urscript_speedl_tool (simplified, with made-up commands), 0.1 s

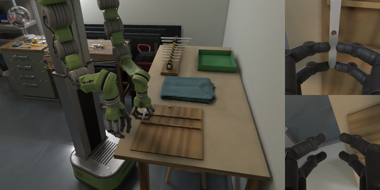R -120 662 727, 16 98 -9, 51 0 86, 23, tips 18 -19 146, 18 20 147, -18 19 147, -18 -19 146. L -30 782 969, 0 100 -1, 98 0 -18, 7, tips 18 12 129, 18 -11 130, -18 -12 130, -18 11 130. Base. Camera 827, -2 54 84, 100 4 0

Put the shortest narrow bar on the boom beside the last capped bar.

right: speedl(in_tool([0.000, 0.000, 0.000, 0.00, 0.00, 0.00]), a=5)
right: rq_move(209)
right: set_thumb([0.000, 0.000, 0.000])
right: set_index([0.000, 0.000, 0.000])
right: set_middle([0.000, 0.000, 0.000])
right: set_ring([0.000, 0.000, 0.000])
left: speedl(in_tool([0.136, 0.202, -0.142, -0.02, -0.01, -1.23]), a=5)
left: rq_move(255)
left: set_thumb([0.000, 0.000, 0.000])
left: set_index([0.000, 0.000, 0.000])
left: set_middle([0.000, 0.000, 0.000])
left: set_ring([0.000, 0.000, 0.000])
set_base([0.000, 0.000, 0.00])
